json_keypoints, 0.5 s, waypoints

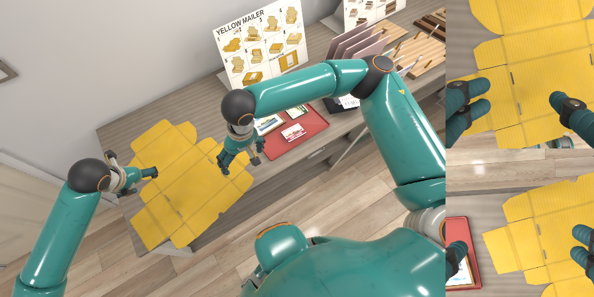R 400 -59 1025, -1 0 -100, 0 100 0, 100, tips 0 -60 146, 12 58 147, -12 58 147. L 498 228 1011, 27 -12 -96, -6 -99 11, 56, tips 0 37 146, 12 -36 146, -12 -36 146. Base. Camera 158 70 1609, 45 -15 -88, -48 -87 -11
{"right": {"points": [400.4, -59.3, 1145.1, 399.5, -118.9, 1024.9, 399.6, 1.3, 1025.3], "thumb": [0.0, -59.6, 145.7], "index": [11.5, 57.8, 146.8], "middle": [-11.5, 57.8, 146.8]}, "left": {"points": [465.7, 242.5, 1125.7, 495.2, 190.0, 1015.2, 499.8, 265.7, 1006.8], "thumb": [0.0, 37.4, 145.6], "index": [11.5, -36.1, 146.4], "middle": [-11.5, -36.1, 146.4]}, "base": [0.0, 0.0, 0.000]}

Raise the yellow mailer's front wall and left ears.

{"right": {"points": [399.5, -58.7, 1144.7, 399.8, -119.5, 1024.7, 399.8, 2.0, 1024.7], "thumb": [0.0, -59.8, 145.2], "index": [11.5, 57.8, 146.7], "middle": [-11.5, 57.8, 146.7]}, "left": {"points": [459.3, 268.8, 1116.0, 481.0, 229.7, 998.3, 480.6, 305.9, 997.6], "thumb": [0.0, 37.2, 145.6], "index": [11.5, -35.4, 146.8], "middle": [-11.5, -35.4, 146.8]}}
